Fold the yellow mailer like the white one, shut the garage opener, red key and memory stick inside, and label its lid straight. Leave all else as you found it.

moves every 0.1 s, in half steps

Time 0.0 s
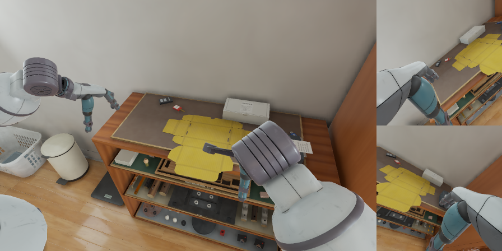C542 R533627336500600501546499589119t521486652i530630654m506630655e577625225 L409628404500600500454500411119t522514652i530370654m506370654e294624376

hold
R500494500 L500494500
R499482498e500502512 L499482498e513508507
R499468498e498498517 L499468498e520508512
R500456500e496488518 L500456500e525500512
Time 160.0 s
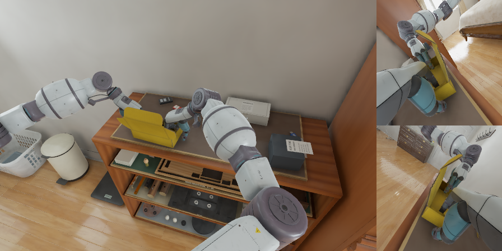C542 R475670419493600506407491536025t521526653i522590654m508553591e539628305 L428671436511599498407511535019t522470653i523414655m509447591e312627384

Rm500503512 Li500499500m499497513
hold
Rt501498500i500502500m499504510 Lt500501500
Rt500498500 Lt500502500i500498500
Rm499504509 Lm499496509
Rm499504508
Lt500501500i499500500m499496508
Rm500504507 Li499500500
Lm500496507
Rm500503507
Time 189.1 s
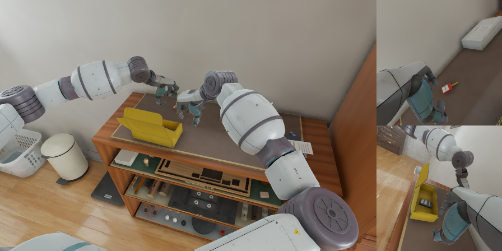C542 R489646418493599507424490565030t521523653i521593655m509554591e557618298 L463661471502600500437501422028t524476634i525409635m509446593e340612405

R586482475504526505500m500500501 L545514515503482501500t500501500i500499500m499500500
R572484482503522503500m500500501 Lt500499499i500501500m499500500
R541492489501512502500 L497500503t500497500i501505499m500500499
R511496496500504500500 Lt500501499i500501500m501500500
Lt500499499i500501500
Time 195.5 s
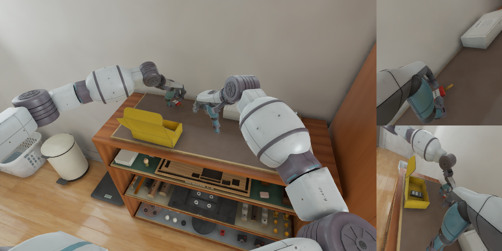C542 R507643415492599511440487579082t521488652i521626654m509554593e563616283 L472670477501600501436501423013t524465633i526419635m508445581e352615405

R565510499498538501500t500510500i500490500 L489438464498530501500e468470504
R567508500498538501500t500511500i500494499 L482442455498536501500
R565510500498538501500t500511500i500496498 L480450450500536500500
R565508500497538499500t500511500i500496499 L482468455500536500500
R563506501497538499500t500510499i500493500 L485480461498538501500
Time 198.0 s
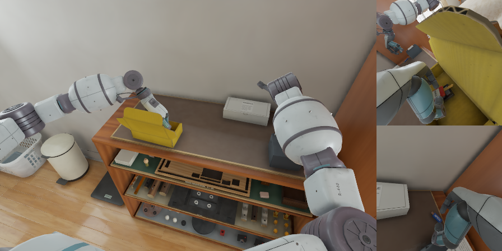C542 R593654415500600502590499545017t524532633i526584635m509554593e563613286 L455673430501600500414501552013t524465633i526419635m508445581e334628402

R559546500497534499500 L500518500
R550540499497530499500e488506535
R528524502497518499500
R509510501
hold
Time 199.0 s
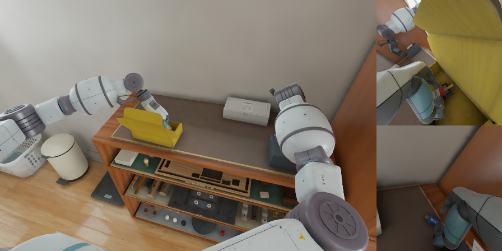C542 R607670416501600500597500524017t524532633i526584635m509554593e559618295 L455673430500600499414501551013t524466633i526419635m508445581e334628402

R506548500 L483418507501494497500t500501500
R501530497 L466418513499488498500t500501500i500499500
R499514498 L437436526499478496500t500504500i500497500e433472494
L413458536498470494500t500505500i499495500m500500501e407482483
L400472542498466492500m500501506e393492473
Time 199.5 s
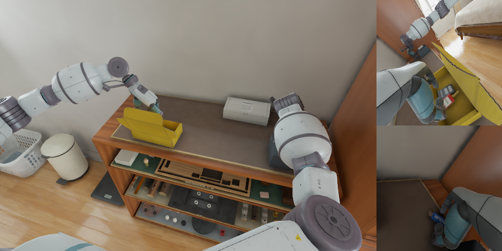C542 R609678416501600500597499523017t524532633i526584635m509554593e558621295 L444656435503600500408503538019t524470633i526415635m508445581e321621401

L400470542498464492500t500501500m500500507e396492468
L401472539498464492500m500500508e399490465
L403472539498464492500m500500506e404488463
L402472541498464492500e410488459
L404470541498466494500m500500502e418486459
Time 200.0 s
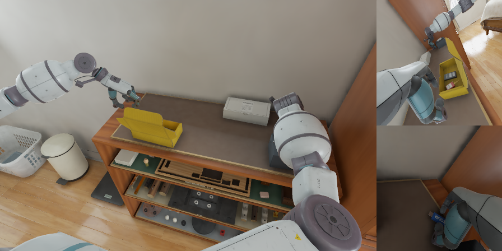C542 R608678416501600500597499524017t524532633i526584635m509554593e558621295 L418648446510599500401510506021t524471633i525413635m508446591e295618392

L411474536500470494500m500500501e429486461
L427480529501474496500m500500501e444488467
L459488517499484498500
L487496506
hold
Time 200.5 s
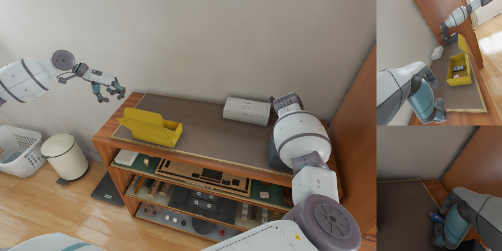C542 R608677416501600500597499524017t524532633i526584635m509554593e558621295 L403643452513599502402513488021t524471633i525413635m508446593e283615386

hold
hold
hold
R500502500
R500504500
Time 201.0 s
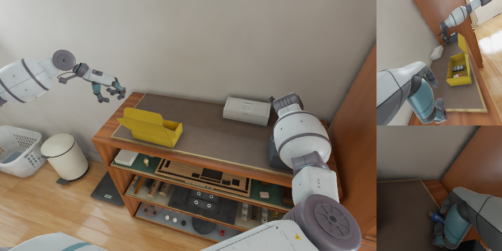C542 R608677416501600500597499524017t524532633i526584635m509554593e558621295 L403644452513599502402513488021t524471633i525413635m508446593e283615386

R500504500
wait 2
Rt500503500i500497501
Rt500505500i500496501
hold
Ri501495500
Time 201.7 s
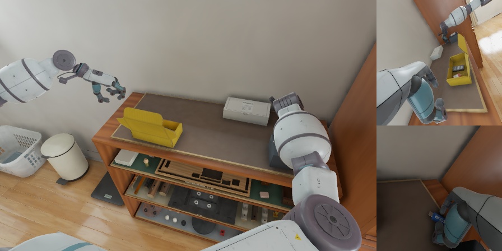C542 R608677416501600500597499523012t524536633i526582635m509554593e558621295 L403644452513599502402513488021t524471633i525413635m508446593e283615386

Ri501495500
Rt500501500i501495500
Rt499502500i500495500
Rt500503500i500495500
Ri500495500
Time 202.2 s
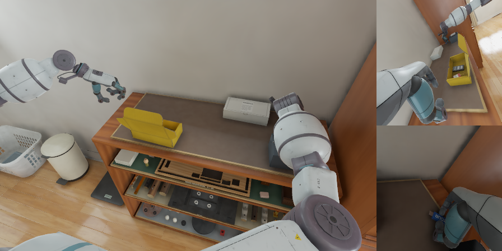C542 R608678416501600500597499523006t524538633i526576635m509554593e558621295 L403644452513599502402513488021t524471633i525413635m508446593e283615386

Rt500499500i500499500
Rt500501499i500498499m500500497
Rt500502498m500499496
Rt501504499i501496499
Rm500500496
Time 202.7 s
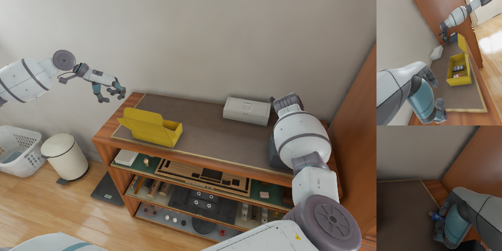C542 R608678416501600500597499523005t524539633i527575635m509554589e558621295 L403644452513599502402513488021t524471633i525413635m508446593e283615386

Rm500500496
Rt500503499m500500496
Rm500500496
R498498501m500500496
R498490501
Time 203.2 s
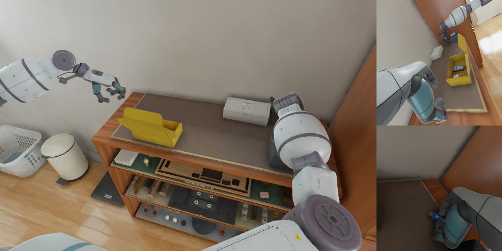C542 R608677416501600500597499524005t524539633i527575635m509554582e558621295 L403644452513599502402513488021t524471633i525413635m508446593e283615386

R501478502m500501498
R501464502
R500468500
R499482498
L500500500
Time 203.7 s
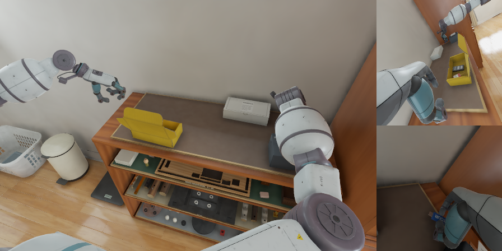C542 R608671416501600500597499524006t524539633i527575635m509555581e559619295 L403644452513599502402513488021t524471633i525413635m508446593e283615386

hold
hold
hold
R492476500500498500500
R480452502500492500500
R458436505500480500500
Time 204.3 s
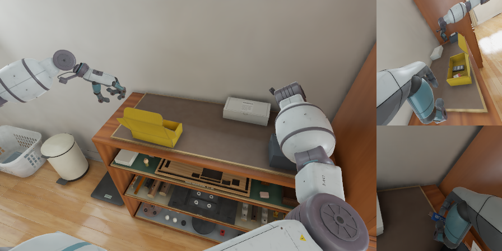C542 R605665416501600500596499527006t524539633i527575635m509555581e559618294 L403644452513599502402513488021t524471633i525413635m508446593e283615386

R437438505500468500500e514476472
R424438505501462502500
R418438507499460503500
R416440507499460503500
R414446508501460502500
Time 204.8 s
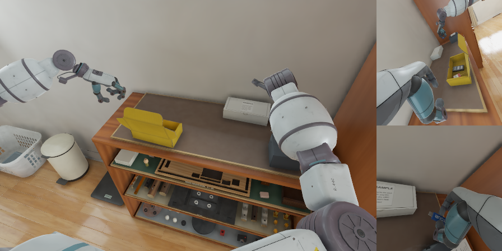C542 R585649418501600500581499558006t524539633i527575635m509555581e562613287 L403644452513599502402513488021t524471633i525413635m508446593e283615386

R418458507501460502500e507486483
R420470506499460503500e505484490
R420480506499460503500
R418490507501460502500
R418498507501460502500
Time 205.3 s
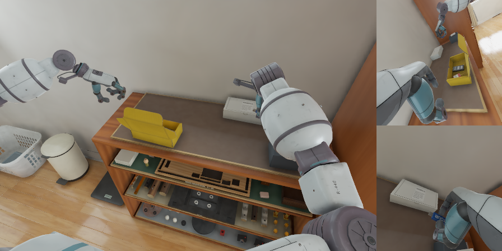C542 R564643420502600501556498583006t524539633i527575635m509555581e563611284 L403644452513599502402513488021t524471633i525413635m508446593e283616386

R418502507499460503500
R418500507499460503500
R416500507501460502500e498502507
R416502507501460502500e498500507
R416502507499460503500
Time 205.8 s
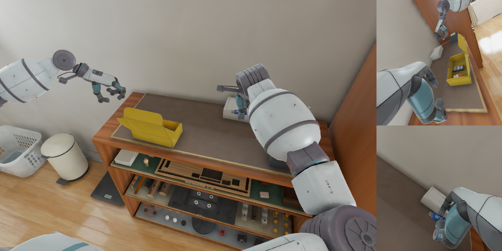C542 R542643422502600501523499597006t524539633i527575635m509555581e563612285 L403644452513599502402513488021t524471633i525413635m508446593e283616386

R417500509499460503500
R417502509501460502500
R418502507501460502500
R416502507499460503500e490504528
R416500507499460503500e489502531
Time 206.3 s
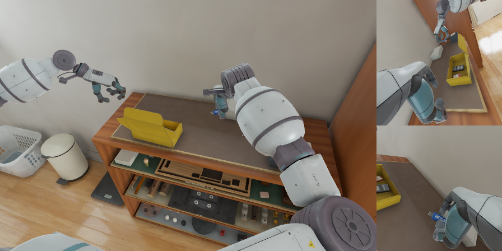C542 R521643424501600501487499599006t524539633i527575635m509555581e561614291 L403644452513599502402513488021t524471633i525413635m508446593e283616386

R418500507501460502500e487506531
R416500507501460502500e485508534
R418500507499460503500
R416502507499460503500
R418500507499462503500
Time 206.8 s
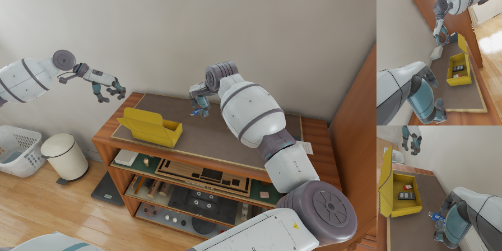C542 R499643426500600501452499588006t524539633i527575635m509555581e557615301 L403644452513599502402513488021t524471633i525413635m508446593e283616386

R418506507501462502500
R418510507501460502500t501503499i500496498e475510546
R416518507500460500500
R416522507498462501500
R414534506499462503500
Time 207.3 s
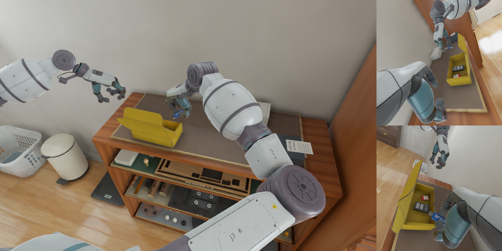C542 R477647428500600501425499566006t525539633i527574635m509555581e550619314 L403644452513599502402513488021t524471633i525413635m508446593e283616386

R416540506501460502500
R418542505500460500500e457524551
R418544505500462500500e455520552
R428550506500466500500
R442560503498472501500
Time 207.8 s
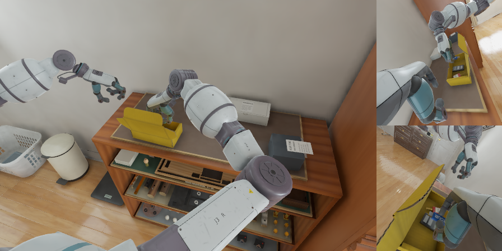C542 R457659430499600501407499537006t525539633i527574635m509555581e539626327 L403644452513599502402513488021t524471633i525413635m508446593e283616386

R467568502498484501500
R487572500500494500500
R500558500
R502540499e500514494
R500518500
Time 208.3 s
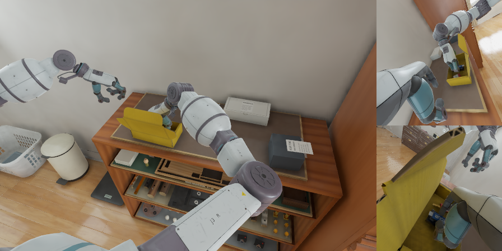C542 R454674430499600500405499533006t525539633i527574635m509555581e535634328 L404644452513599502402513488021t524471633i525413635m508446593e283616386

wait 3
Rt501502499i501498499
Rt500501500i500499500
Rt500499500i500501500
hold
Rt500499500i500501500
Rt500499500i500501500
Rt500496500i499504500
Rt500492500i499510500m500499504
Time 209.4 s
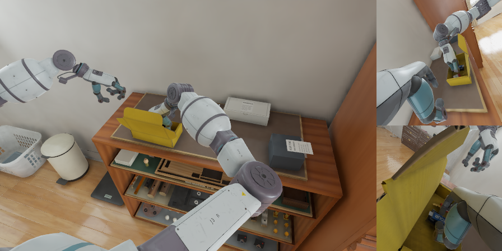C542 R454674430499600500405499533008t524537633i527576635m509555581e535634328 L403644452513599502402513488021t524471633i525413635m508446593e283616386

Ri498511500m500500507
Rt500497500i499510500m500499509
Ri499505501m500500507
Ri500499500m500500505
R500496500
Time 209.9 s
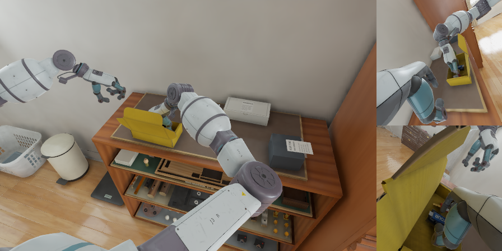C542 R454674430499600500405499533020t524530633i525588635m509554591e535634328 L403644452513599502402513488021t524471633i525413635m508446593e283616386

R500472500i500497500
R502446499t500501500
R514424498501504502500
R533418492501510504500e528462483
R560434483503518503500
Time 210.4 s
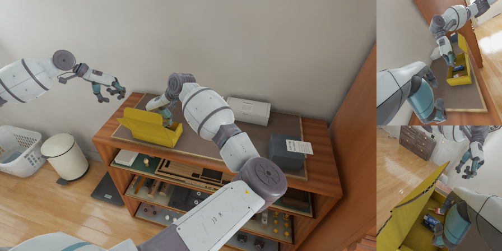C542 R457660429498600501407498536018t524531633i525585635m509554592e538628327 L403644452513599502402513488021t524471633i525413635m508446593e283616386

R582454474504524505500
R595470470502528508500
R598472471502528508500e556488419
R594472473504528505500e552482419
R594470473504528505500e548482418
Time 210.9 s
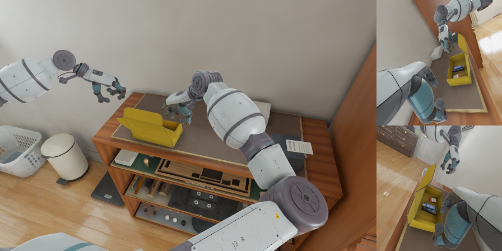C542 R480650422494600505418492557018t524531633i525585635m509554592e552624307 L404644452513599502402513488021t524471633i525413635m508446593e283616386

R594470473504528505500e542484420
R594472473504528505500e538486421
R584476474504526505500e530486430
R567480479501520504500e522488445
R538488488501512502500e512490471
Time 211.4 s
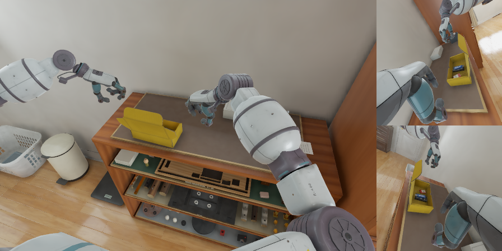C542 R502643415491599510434486574018t524531633i525585635m509554592e561620288 L404643452513599502402513488021t524471633i525413635m508446593e283615386

hold
hold
hold
Li500499501
Lt501503505i499495507
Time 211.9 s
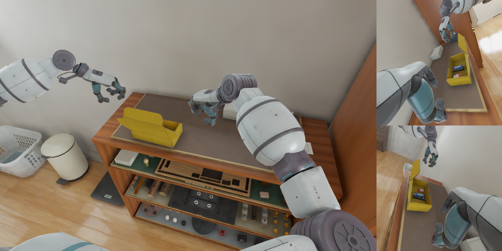C542 R503643415491599510435486575018t524531633i525585635m509554592e561620287 L403644452513599502402513488021t524471633i525413635m508446593e283616386

Lt500514515i497482516
Lt501528519i497468517
Lt499536513i498469510
Lt499529504i500477501
Lt497516500i500490499
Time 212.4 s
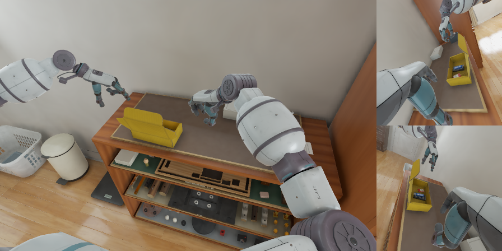C542 R503643415491599510435486575018t524531633i525585635m509554592e561620287 L403644452513599502402513488077t524508653i522374653m508446593e283616386

hold
hold
Lt499501500
Rt500500502i500501503
Rt500493510i498510512
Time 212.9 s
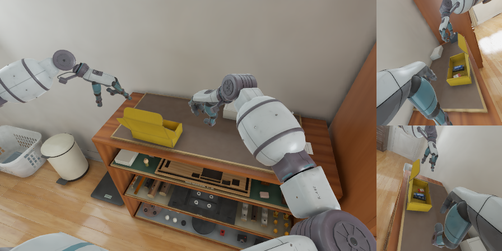C542 R503643415491599510435486575019t524531634i525586637m509554592e561620287 L403644452513599502402513488086t521514652i522370653m508446593e283616386

Rt500477519i496527519
Rt501464517i497536514
Rt500465509i499531505
Rt497478501i500514500
Ri500507499
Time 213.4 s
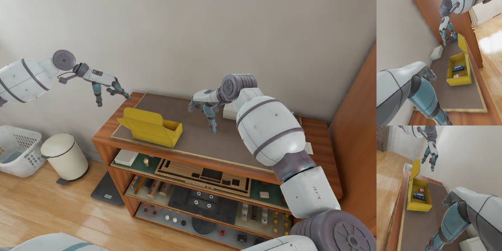C542 R503643415491599510435486575082t523488653i521628653m509554592e561620287 L403644452513599502402513488085t521514652i522370653m508446593e283616386

Rt497496499
hold
R488492495502498508500t499504501i500497501 L483496499503502495500t500497501i500503501
R465480488506498519500t500509501i500492502 L452488494507508489500t500493502i500506502
R445470479509496529500t500512501i500489502 L429482482512512484500t500490501i500509501
